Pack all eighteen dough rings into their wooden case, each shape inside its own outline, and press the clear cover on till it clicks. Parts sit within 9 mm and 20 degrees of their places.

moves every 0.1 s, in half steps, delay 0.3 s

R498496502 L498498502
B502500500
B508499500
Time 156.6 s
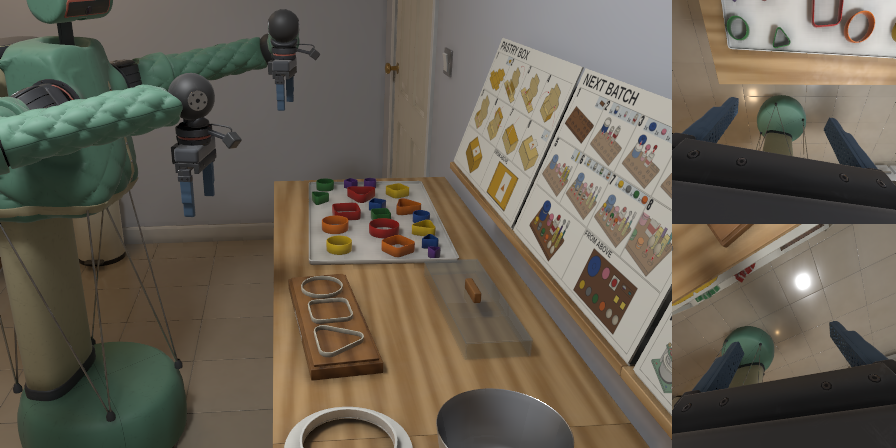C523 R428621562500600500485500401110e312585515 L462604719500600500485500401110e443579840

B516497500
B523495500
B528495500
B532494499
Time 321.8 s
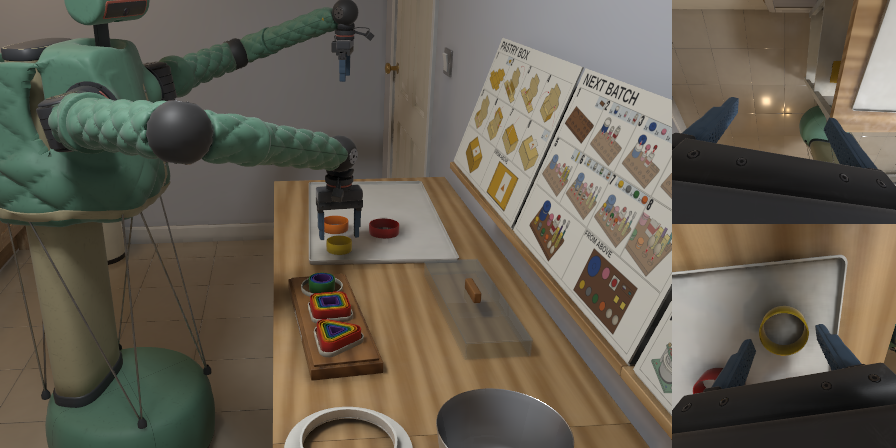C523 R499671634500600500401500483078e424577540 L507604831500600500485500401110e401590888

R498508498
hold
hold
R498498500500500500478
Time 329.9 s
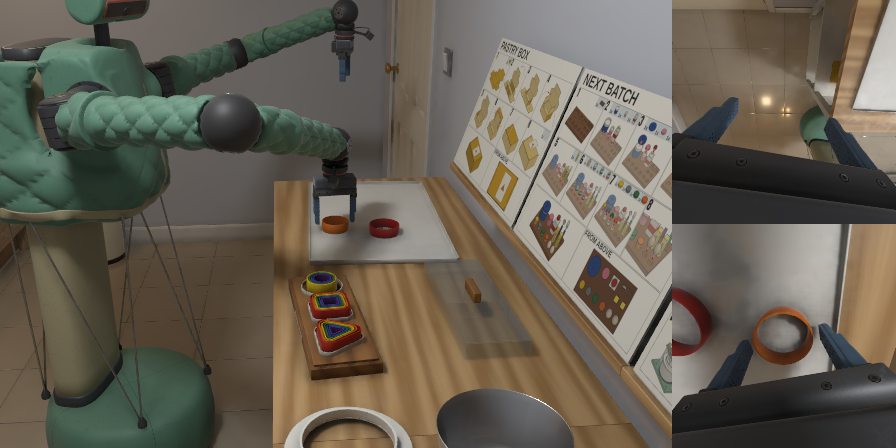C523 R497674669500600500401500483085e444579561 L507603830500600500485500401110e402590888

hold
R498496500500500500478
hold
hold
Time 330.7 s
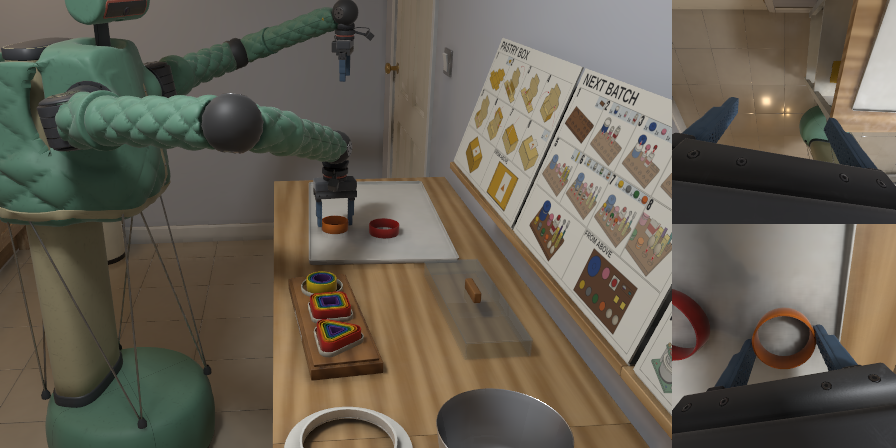C523 R497675669499600499401499483073e444578561 L507604831500600500485500401110e402589888

R495432484
R492416463
R492428433e457472455
R492452405e446484442
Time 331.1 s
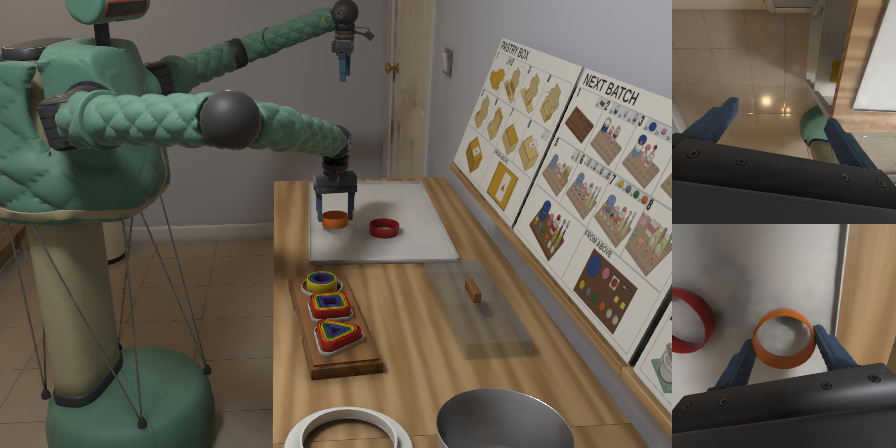C523 R497668667500600499401500483072e442574559 L507604831500600500485500401110e401589888

R489478391e440500436
R489490387500500500500e436510434
R489496387e436510440
R489496389
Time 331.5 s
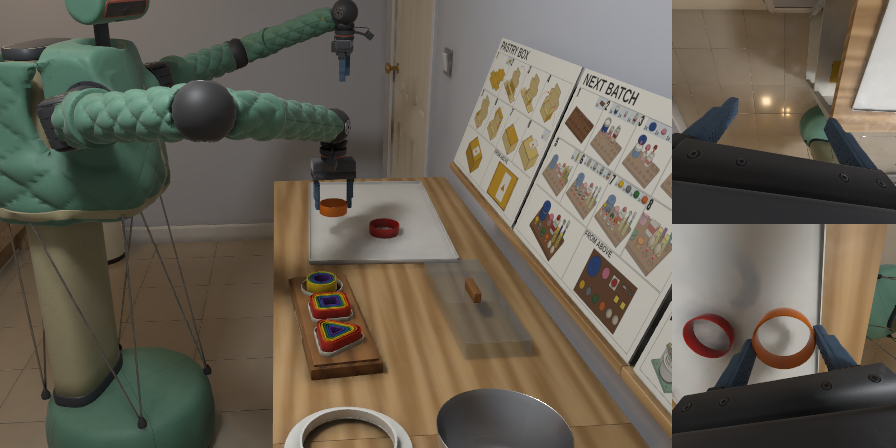C523 R495657650500600500401500483072e429570546 L506603830500600500485500401110e402589888

R489496389
R489498389
R490500385e435514454
R490498385e435510458
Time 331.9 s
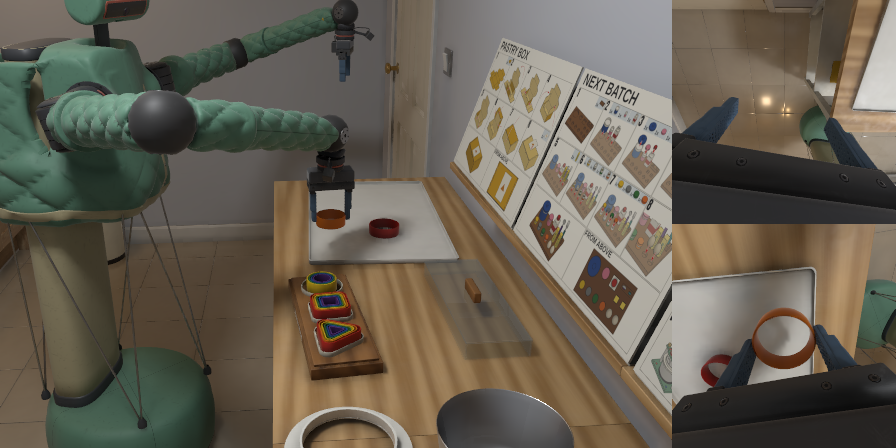C523 R493657627500600500401500483072e414572533 L506603831500600500485500401110e401590888

R489496389e440514464
R489498387e440518466
R489498389e442514470
R489498389e444518472
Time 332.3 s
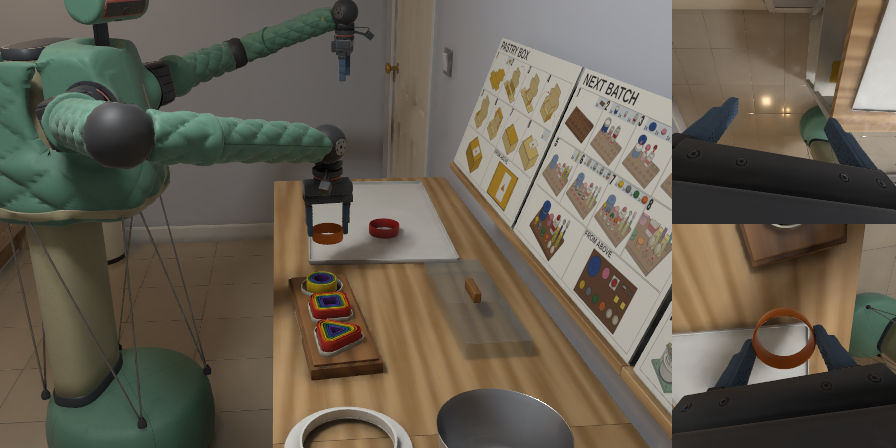C523 R492657606500600500401500483072e402574524 L506603830500600500485500401110e401589888

R489502387e446520474
R489508395e455514481
R493516423
R495520454
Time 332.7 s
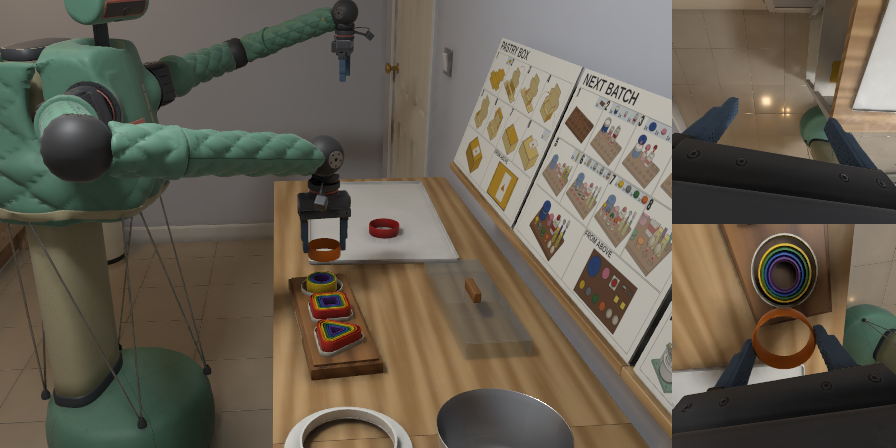C523 R490657583500600500401500483072e387577517 L507603831500600500485500401110e401590888

R497514480
hold
hold
hold
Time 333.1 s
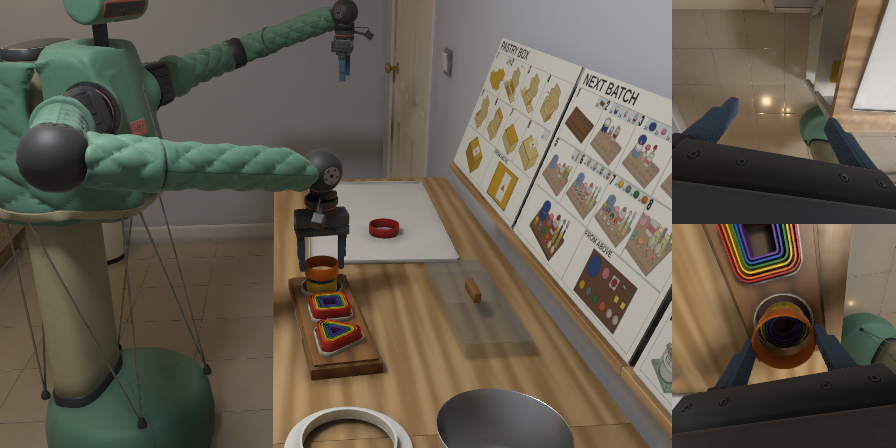C523 R489661569500600500401500483072e378580513 L506603830500600500485500401110e401590888

R498498500
R498502498
R498510498
R498516500
R498520500
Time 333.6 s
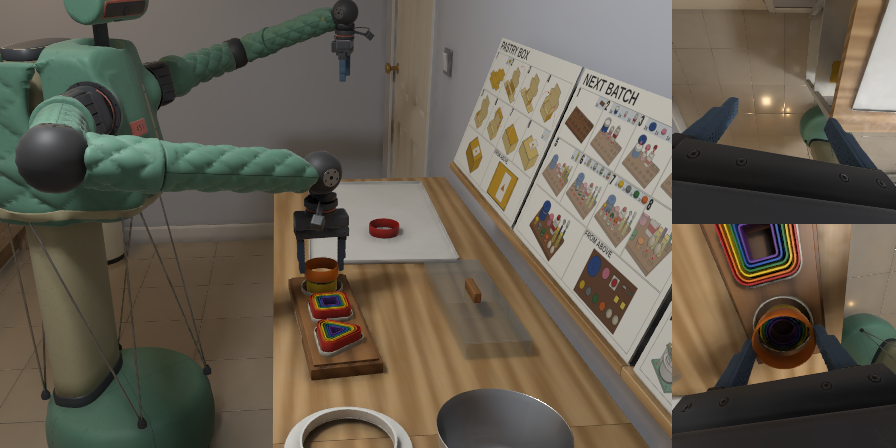C523 R489661569500600500401500483072e378581513 L507603830500600500485500401110e402590888

R500520498
R498520498
R498520500
R498514500
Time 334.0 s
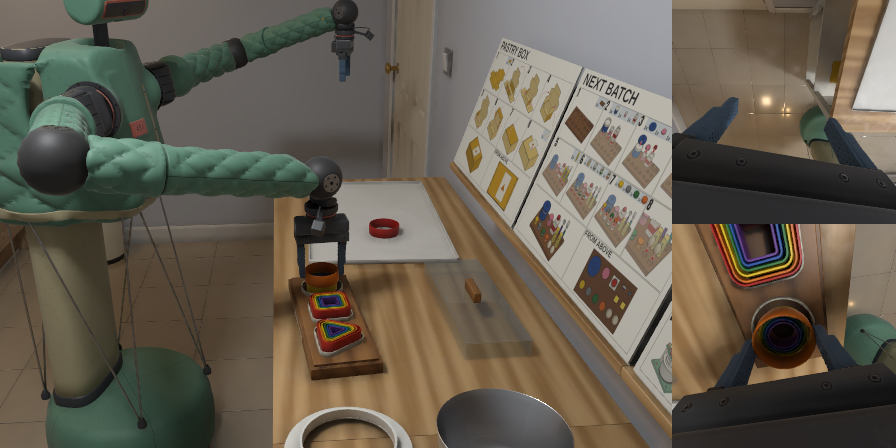C523 R489664569500600500401499483072e378582513 L507603830500600500485500401110e402590888

R498506498500500500510
R498500498500500500508
hold
hold
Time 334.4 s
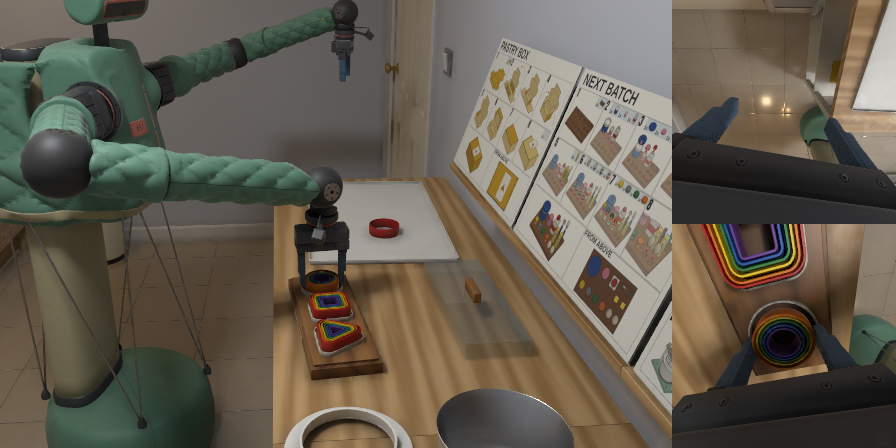C523 R489668569500600500401499483072e379583513 L507603830500600500485500401110e401590888

R498494500
R498478500
R500462504
R512458533e535482514
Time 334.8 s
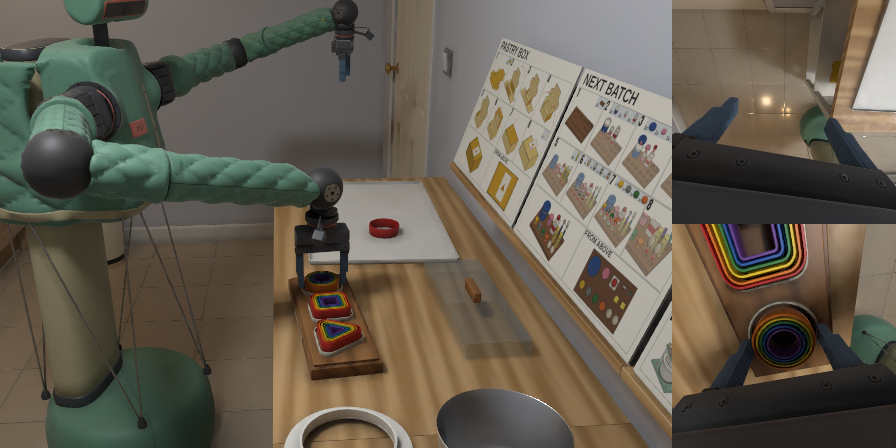C523 R489669569499600499401499483080e379583513 L507603830500600500485500401110e401590888

R528462568500500500514e564476526
R538474591e584478536
R542488599e591482542
R541494601e593486546
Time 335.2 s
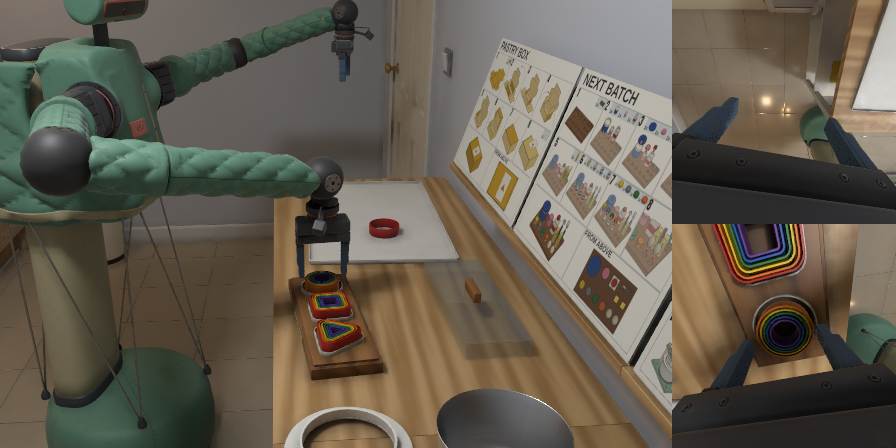C523 R491662574500600500401500483080e384580515 L506603830500600500485500401110e401589888

R542496599e593490550
R542496599e594488556
R542498599e594492560
R541498601e590496562
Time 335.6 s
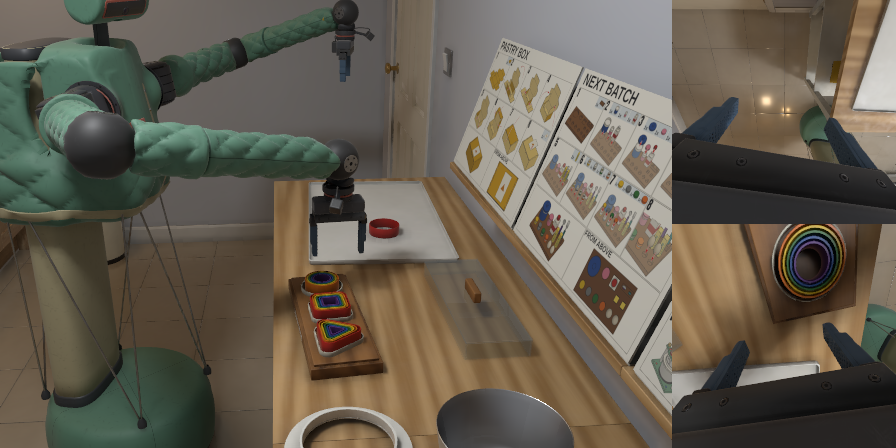C523 R500660594499600499401499483094e401576524 L507604831500600500485500401110e401590888

R542498599e588496566
R542498599e586496570
R541496601
R541498601
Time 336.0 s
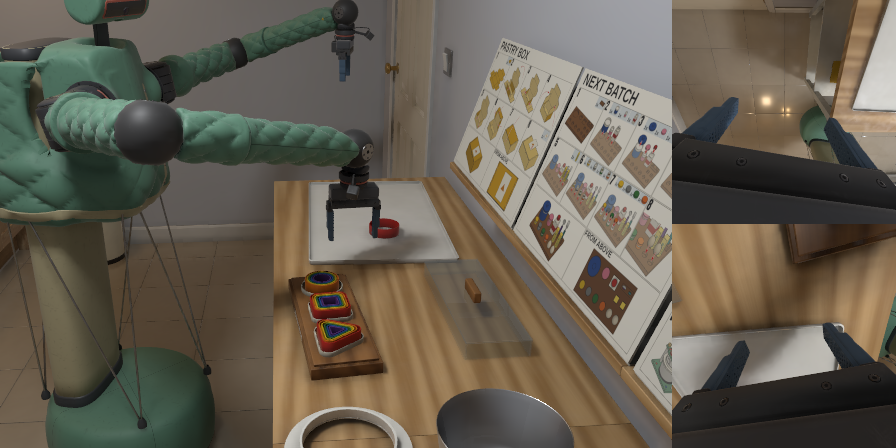C523 R508660613499600499401499483094e415574533 L507603831500600500485500401110e401590888

R542498597
R542500599e577508583
R542502597e572504587
R538516595
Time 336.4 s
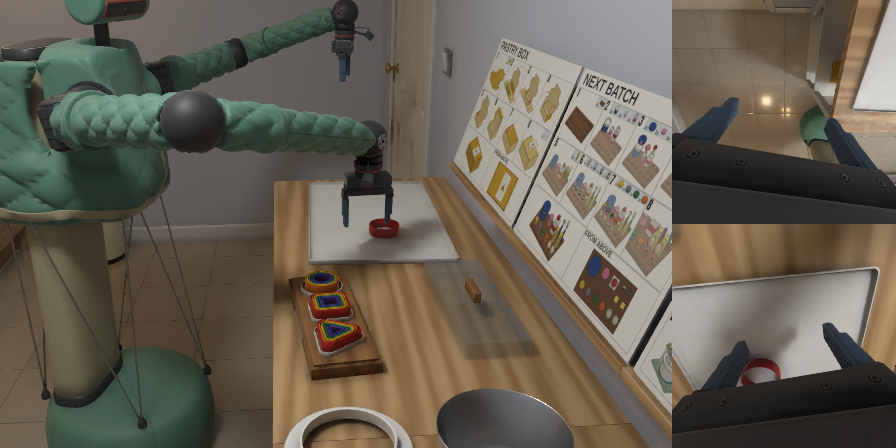C523 R519660636499600499401499483094e435574550 L507604831500600500485500401110e401590888

R532532584
R521540553
R509536523
R502522502
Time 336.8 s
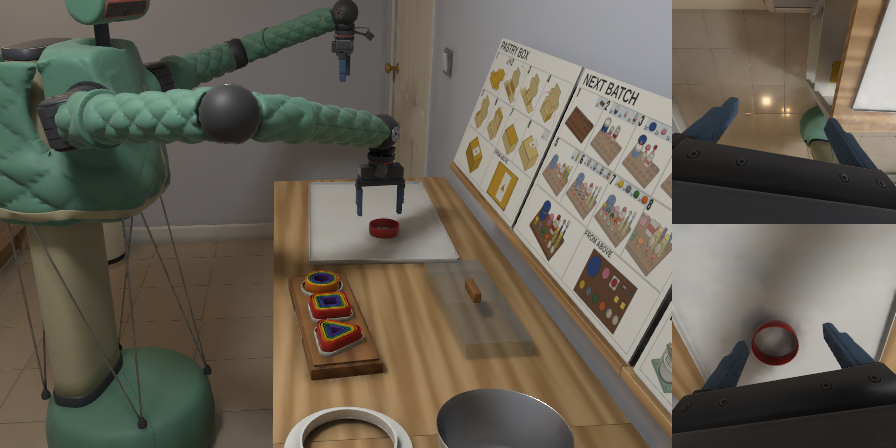C523 R527663657499600499401499483094e448575567 L507604831500600500485500401110e401590888

hold
hold
hold
R498506498
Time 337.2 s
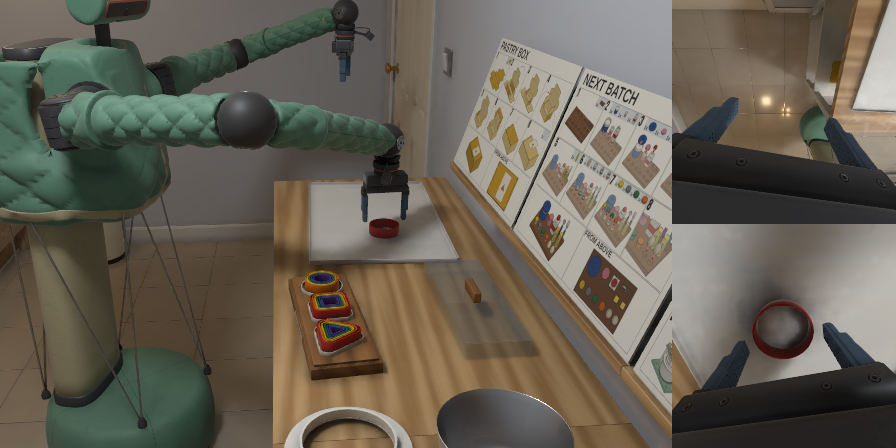C523 R530669662499600499401499483094e450578570 L507603830500600500485500401110e401590888

R498516496
R496524496
R496524498
R496518500
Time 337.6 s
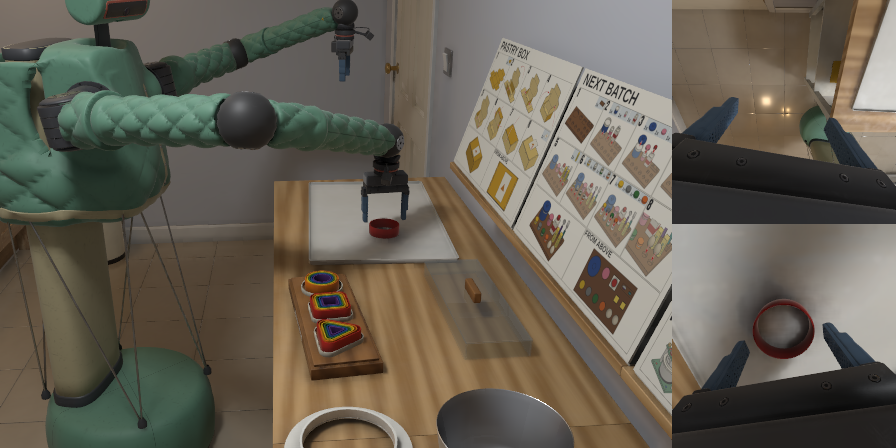C523 R530670662500600499401499483094e450579570 L506603831500600500485500401110e401590888

R498508500
hold
hold
R498496498500500498478
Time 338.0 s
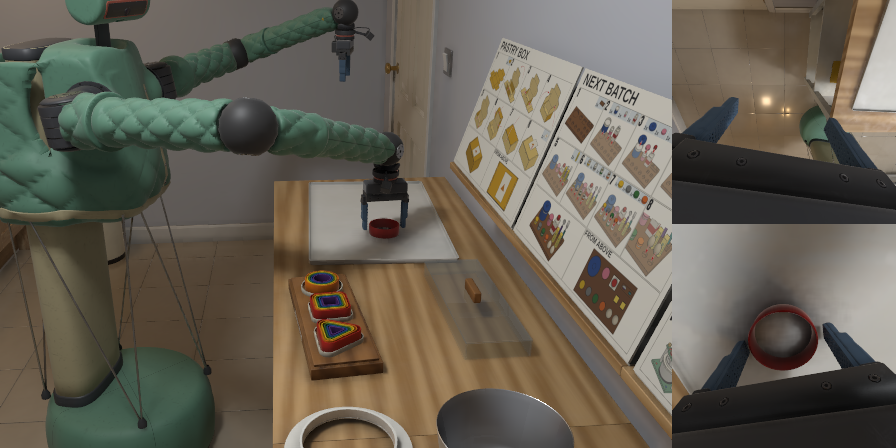C523 R530675662499600499401499483094e451582570 L507603830500600500485500401110e401590888

hold
hold
hold
hold
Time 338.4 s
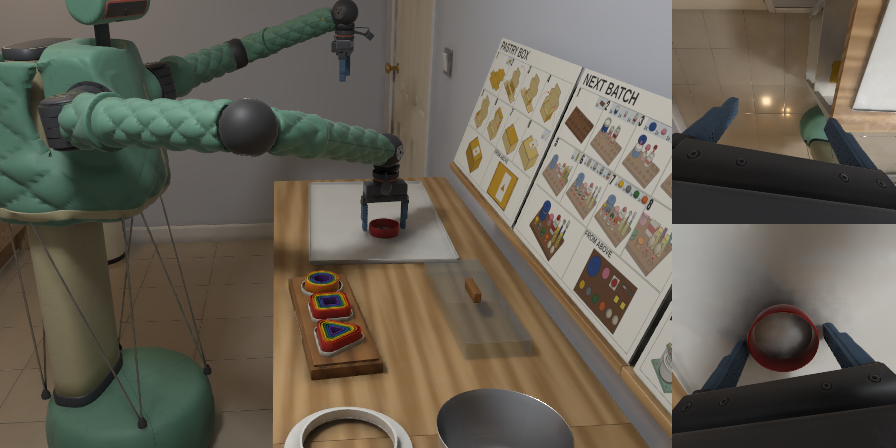C523 R530675662500600499401500483094e451582570 L507603831500600500485500401110e401590888

hold
R498494500
R498478500
R496456496e502484506
R491430481e491470491
R482416465e480466477
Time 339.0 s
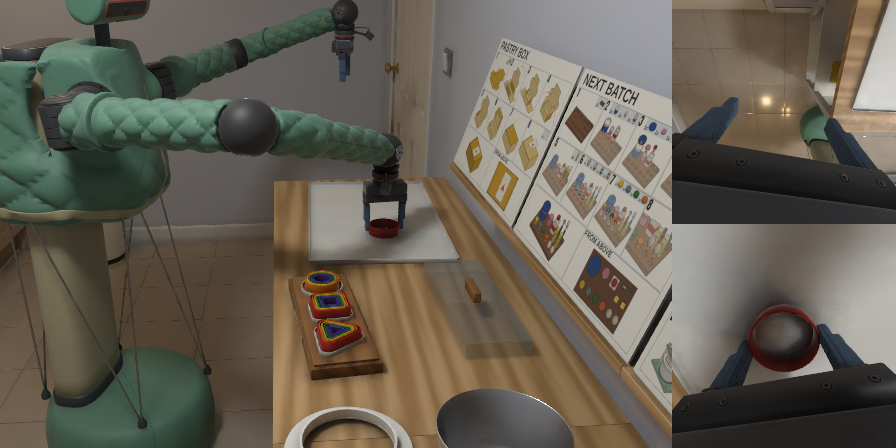C523 R530675662500600499401500483081e450581570 L507604831500600500485500401110e401590888

R470426436e463472453
R460454411e452486439
R455478397e444494432
R453492397e444504434
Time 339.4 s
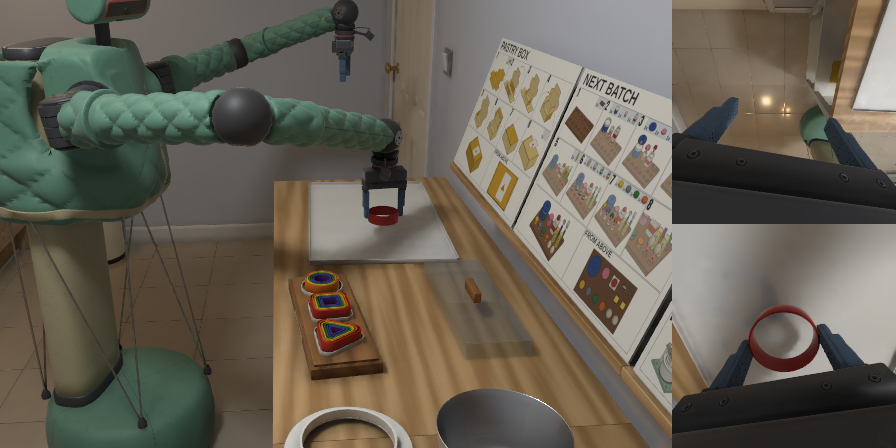C523 R528661657501600500401501483081e444573562 L507604831500600500485500401110e401589888

R453496395500500502500e440508434
R453496395e438512436
R453498399e436510440
R451498395e430510439
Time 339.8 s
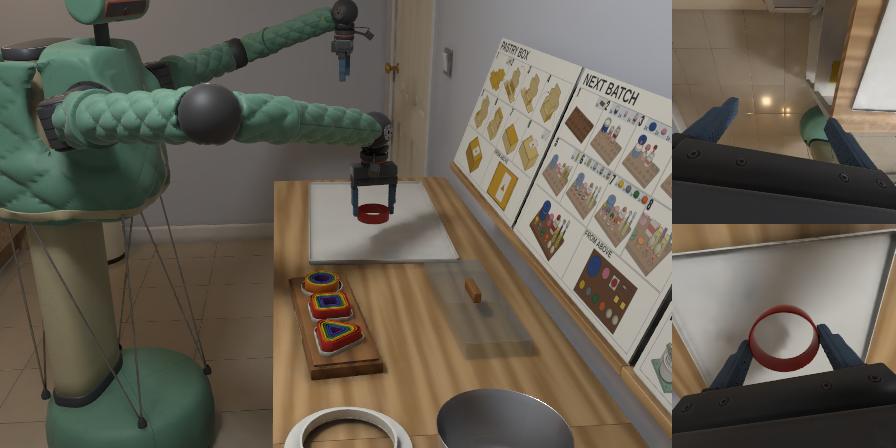C523 R518657636500600500401500483081e430572546 L507603830500600500485500401110e401589888

R451498395e430512443
R453498395e429514447
R455496395e429516451
R453498397e431514457
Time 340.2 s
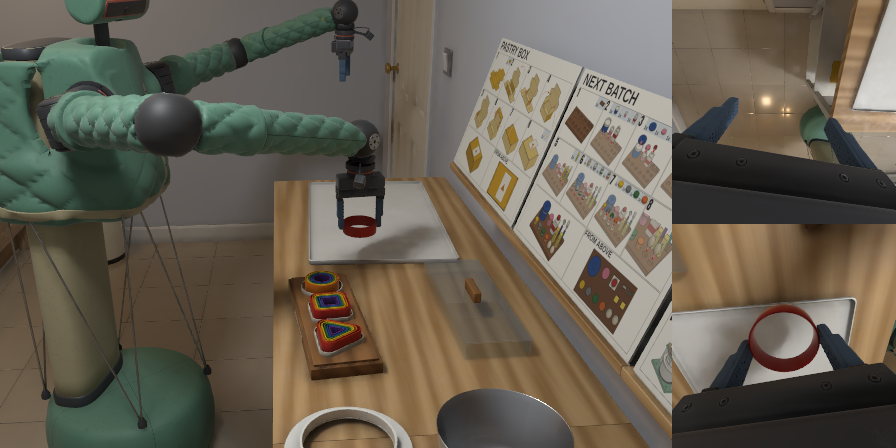C523 R510657618500600500401500483081e418573535 L506603831500600500485500401110e401589888

R451498393e425514457
R453498397e426518461
R455502397e428520465
R456508403e436520472
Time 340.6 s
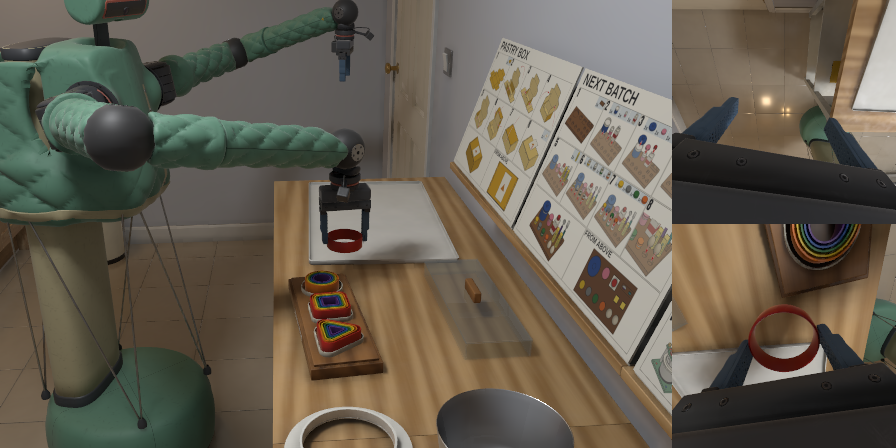C523 R499657593500600500401500483081e395576521 L506604830500600500485500401110e401590888

R467514430e455516481
R479520459
R491516481
R496504494
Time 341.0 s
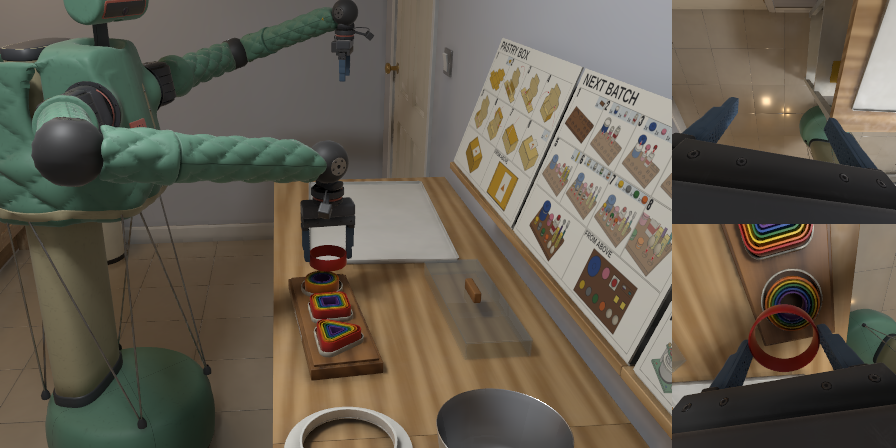C523 R490658572500600500401500483081e379580514 L506603830500600500485500401110e401590888

hold
hold
hold
hold
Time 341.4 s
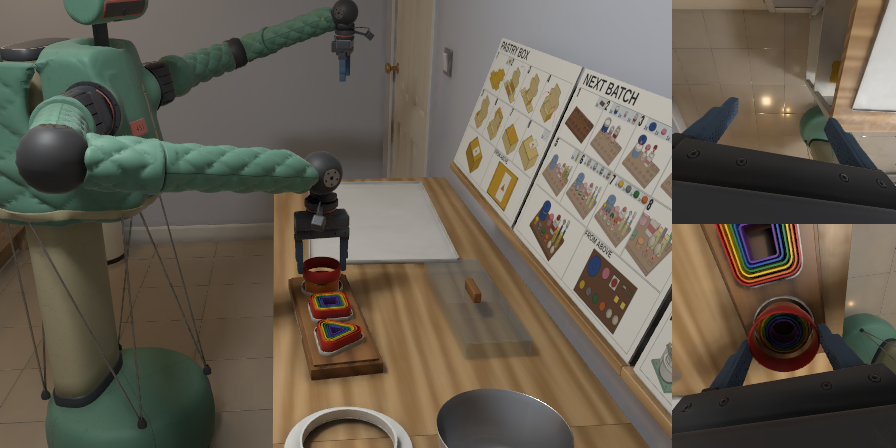C523 R489661569500600500401500483081e378581513 L507603830500600500485500401110e402590888

R500500500
R500504500
R500510500
R498514498
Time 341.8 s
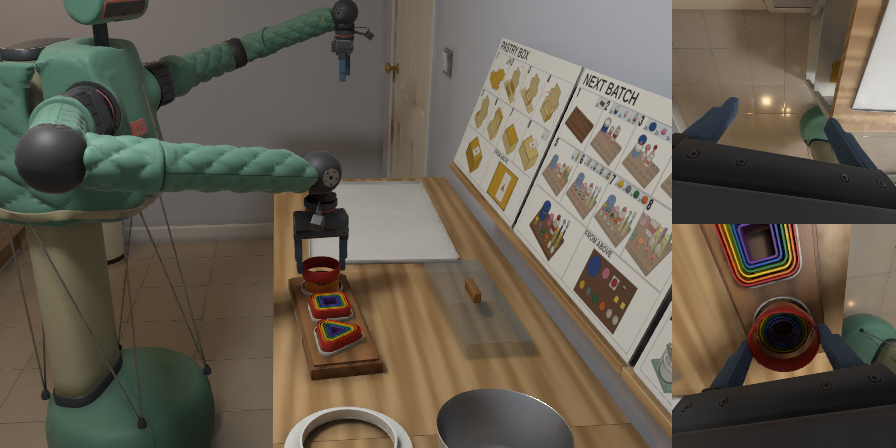C523 R489661569500600500401500483081e377581513 L506603830500600500485500401110e401590888

R498518498
R498522498
R498522498
R498520498
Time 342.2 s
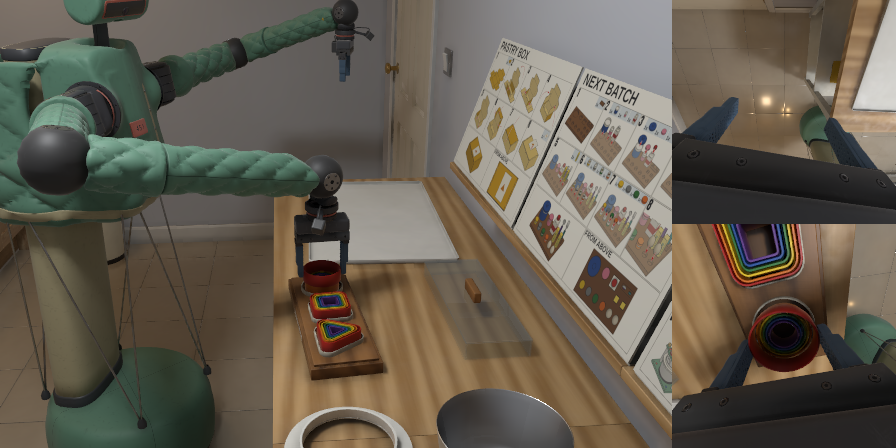C523 R489663569500600500401499483081e378581513 L507603830500600500485500401110e401590888

R498512500
R498506500500500500510
R498500500500500500508
hold
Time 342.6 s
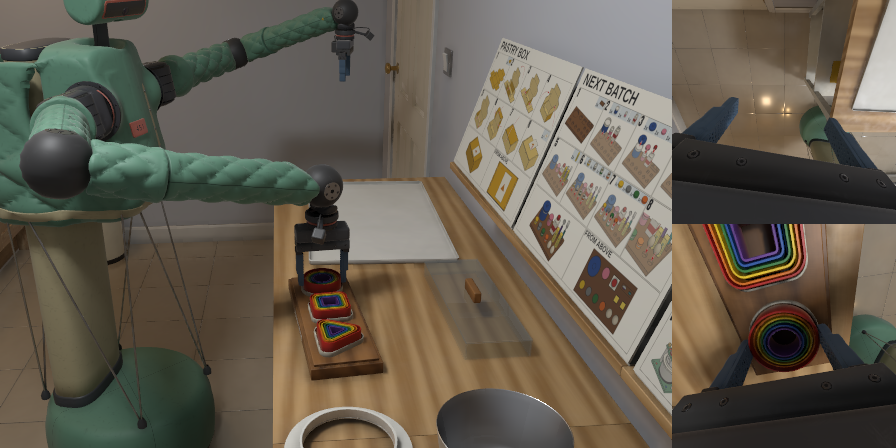C523 R489668569500600500401499483081e379583513 L507603830500600500485500401110e401590888

hold
R498494498
R498476498
R504458496
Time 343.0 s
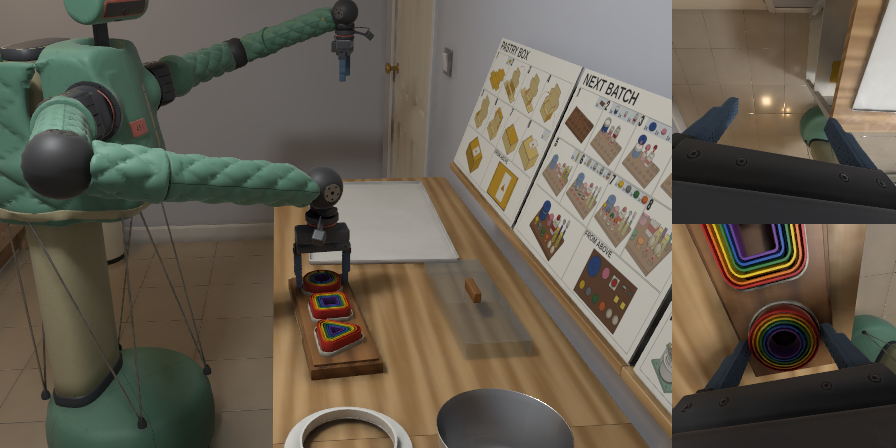C523 R489669569499600499401499483089e379583513 L506603830500600500485500401110e401590888

R541454491500502498500e539478517
R583462481500504498460e574474531
R610476477500504500460
R616488476500504500460
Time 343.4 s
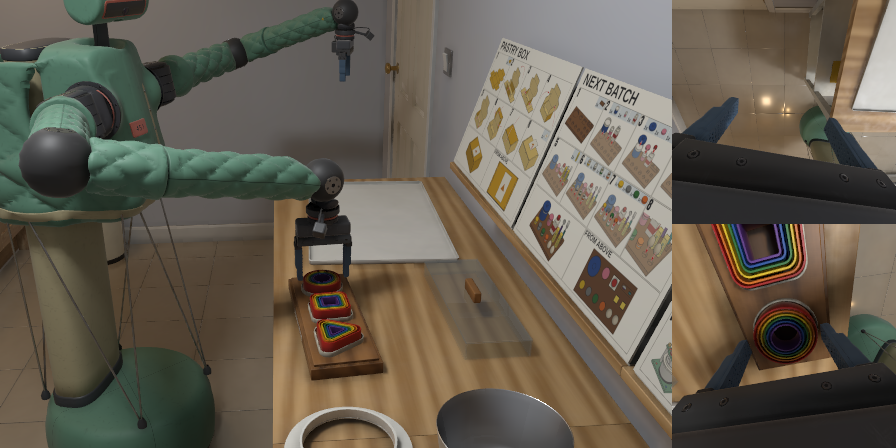C523 R490663568500600500401500483089e379582513 L506603830500600500485500401110e401590888

R614498475500504500475
R612496475500504498500e603502555
R612496475500504498500e602502561
R614496473498506498500e610508569
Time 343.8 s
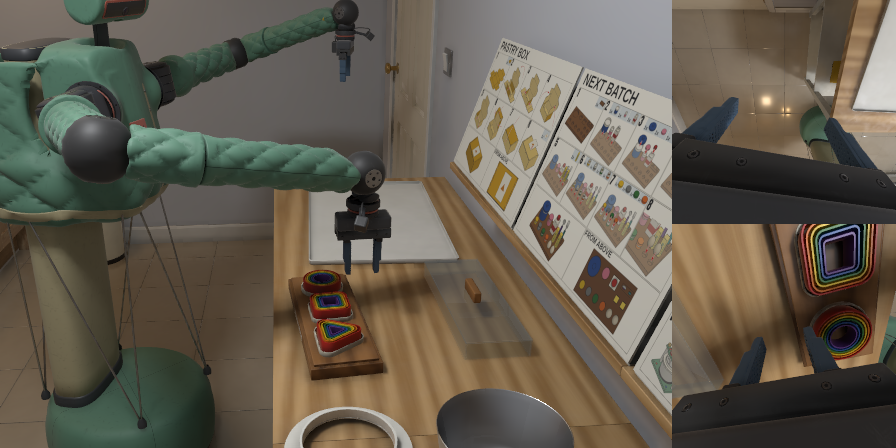C523 R516660563499600500401499486048e399579522 L507604830500600500485500401110e402590888

R614500475e609518575
R610500477500504498500
R581504481500504498500
R553508485
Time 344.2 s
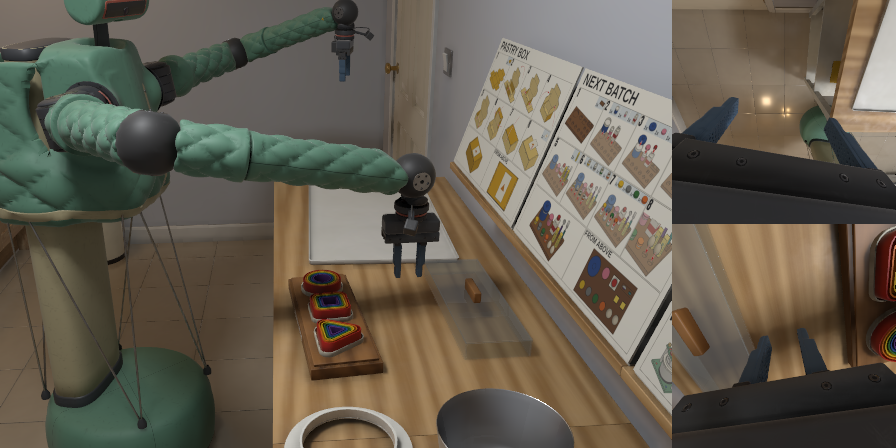C523 R537659559499600500401499490034e413579531 L506603830500600500485500401110e401590888

R523506489
hold
hold
hold
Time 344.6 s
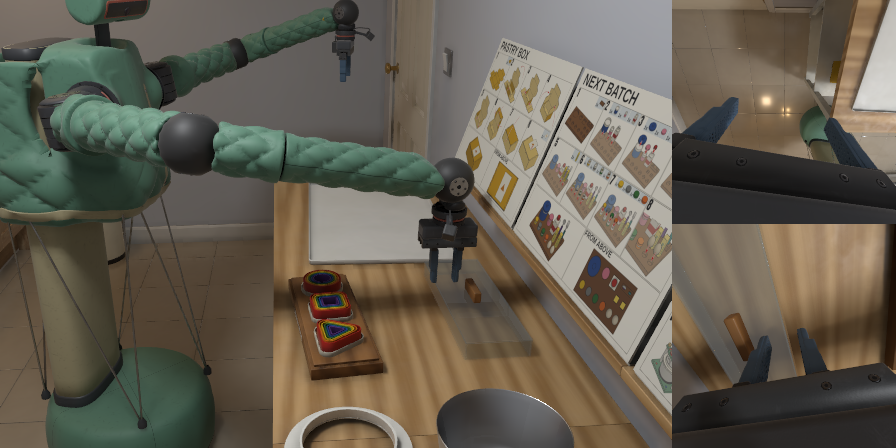C523 R553661556499600500400499492034e428582542 L507604830500600500485500401110e401590888

R518502501501500488500
R538506503502500476500
R544508503502500470500
R544506501502500468500
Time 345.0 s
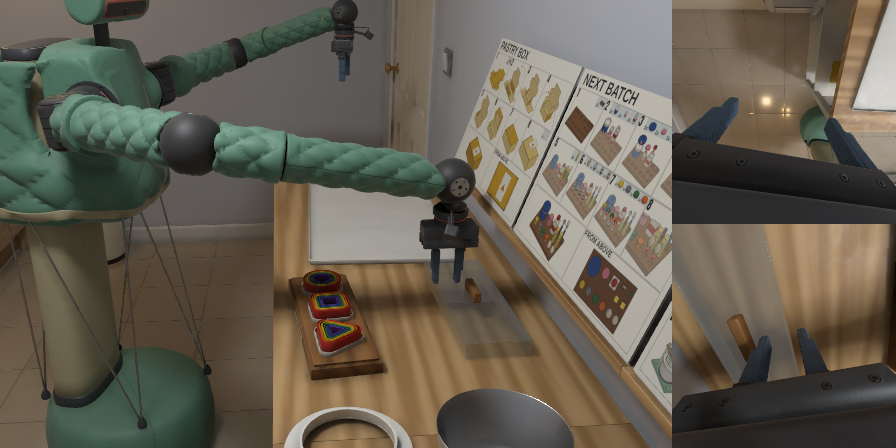C523 R555661556503600500400503491034e428583543 L506603831500600500485500401110e401590888

R544504501504500466500
R542506501504500470500
R526516502501500480500
R506522500e513518511
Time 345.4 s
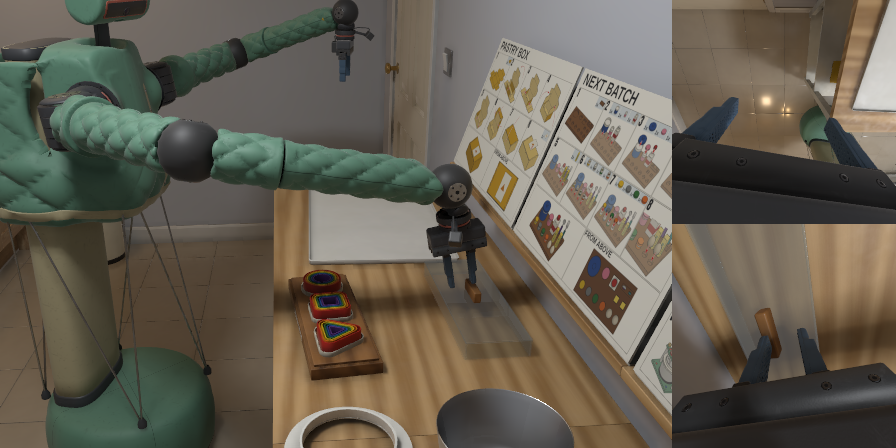C523 R564663556521598501403521492034e427585541 L507603831500600500485500401110e401590888

R484518499e502510502
R468504498e489502491
R458498495
R456496493
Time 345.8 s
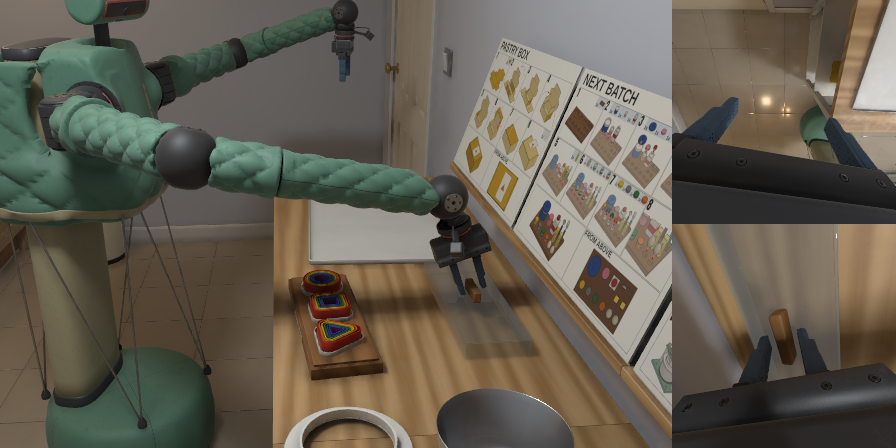C523 R568667557532595502406532492034e426588540 L507604831500600500485500401110e401590888

R456498493
R458498495
R460498495
R462498495
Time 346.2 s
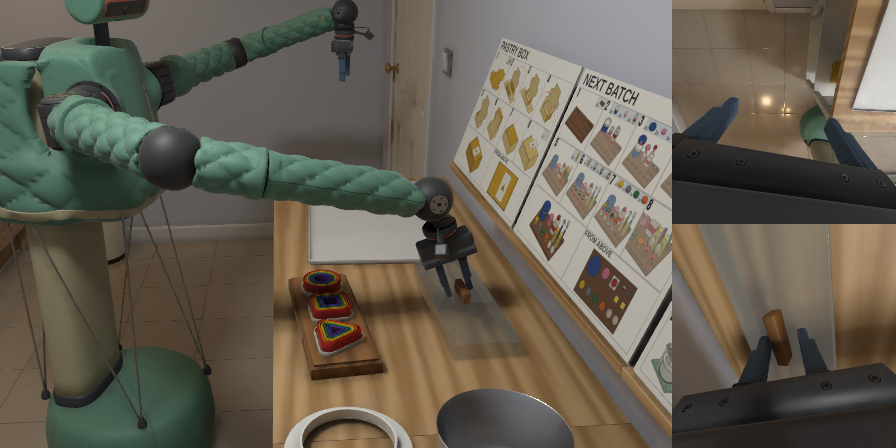C523 R560667556533594502406533492035e420587535 L506603831500600500485500401110e401589888

R478486497
R496476500502500502500
R506476500499500512500
R502484500498500524500
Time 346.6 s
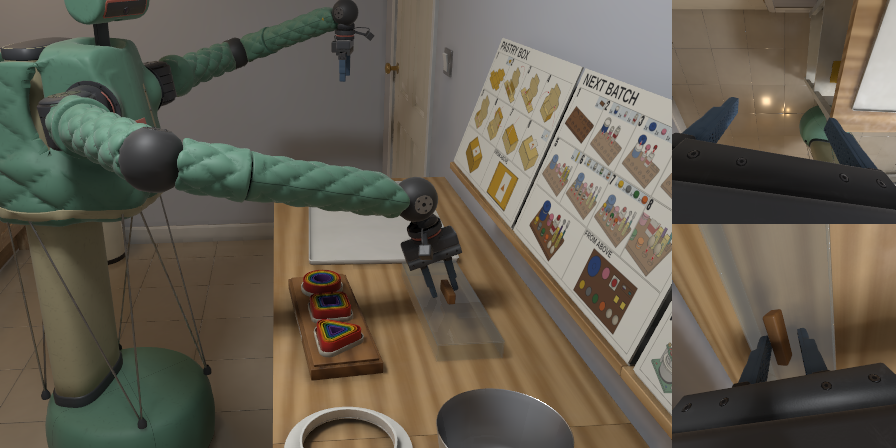C523 R553667555533595502406533492034e413586530 L507604831500600500485500401110e401589888

R502488502498500530500
R500488500498500530500
R498488498496500530500
R496488498496500528500e566496559
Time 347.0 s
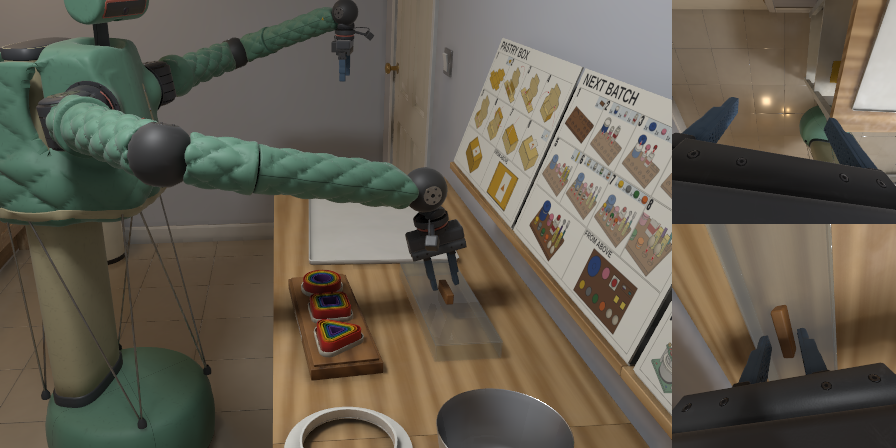C523 R554663556519598502402519492034e419584535 L507604831500600500485500401110e401589888

R496490500499500518500
hold
hold
hold
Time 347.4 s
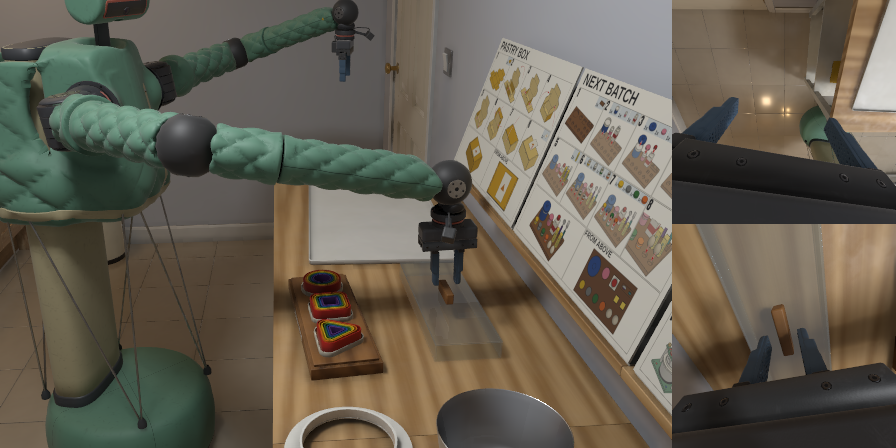C523 R554661556502600500400502491034e427583541 L507603830500600500485500401110e401589888

R500510498500498500500
R500522498
R500532498
R498536498
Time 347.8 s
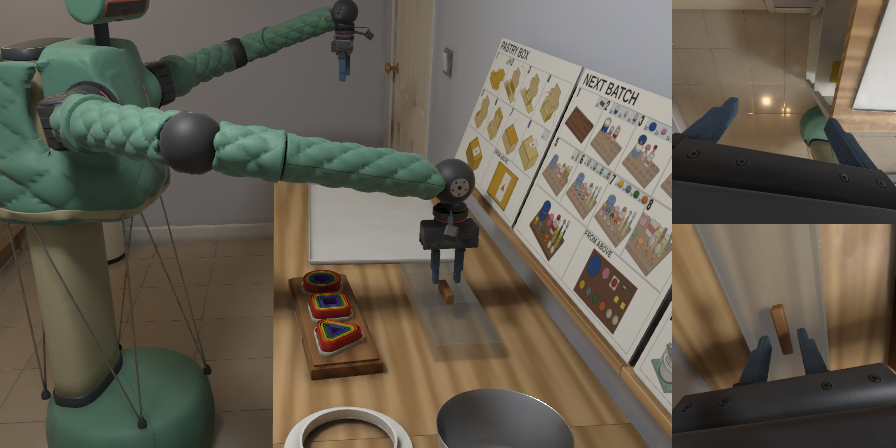C523 R554661555500600500400500491034e428582543 L506603830500600500485500401110e401589888

R498526498
R496514498
hold
hold
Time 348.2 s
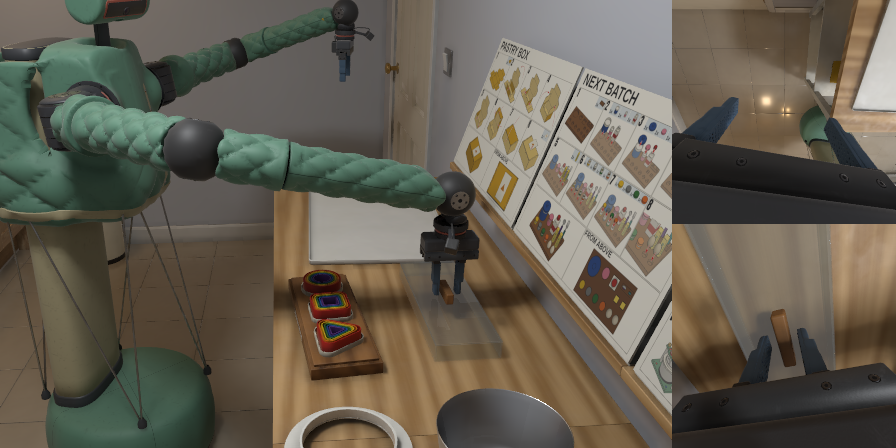C523 R554669555500600500400500491034e430586543 L507604830500600500485500401110e401589888

hold
R498498498500500500466
hold
hold
hold
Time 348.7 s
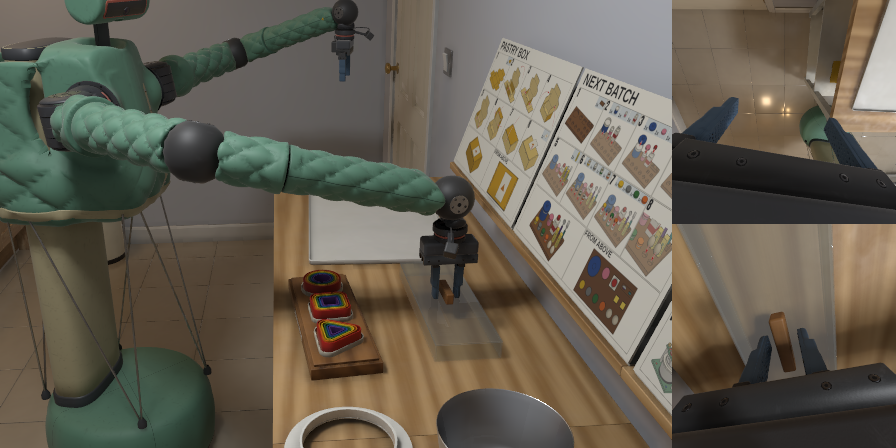C523 R554669555500600500400500491034e429586543 L506603831500600500485500401110e401589888

hold
hold
R498486500
R498466500
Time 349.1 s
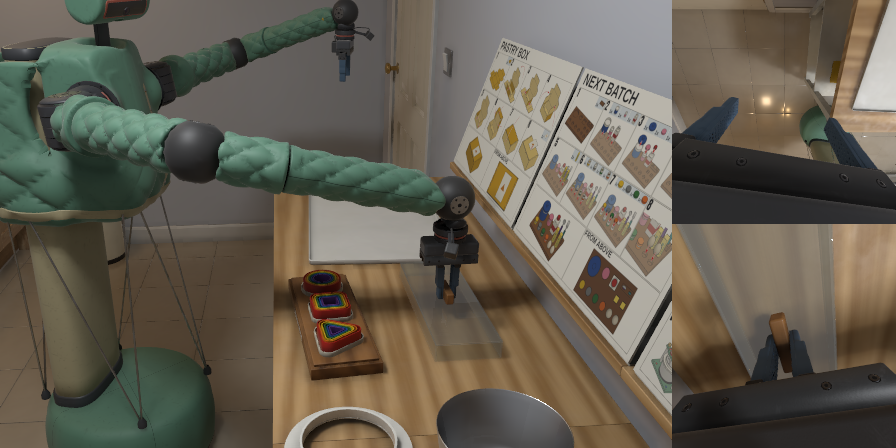C523 R554670555500600500400500491016e430586543 L507603830500600500485500401110e401589888

R498440500
R496418498
R482412495
R458420491
R431444483500498500500e456476465
